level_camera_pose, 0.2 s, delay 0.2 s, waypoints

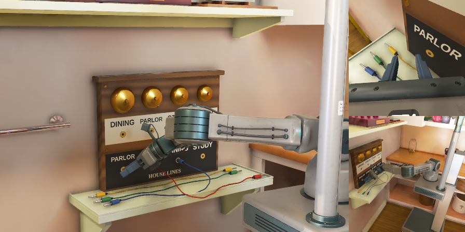R -162 473 1627, -81 58 10, 12 0 99, 34. Base. Camera 551, 0 17 99, 100 0 0
R460618657419558510512500599034 B500500500

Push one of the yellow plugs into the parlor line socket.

R445626649418556493492500600034
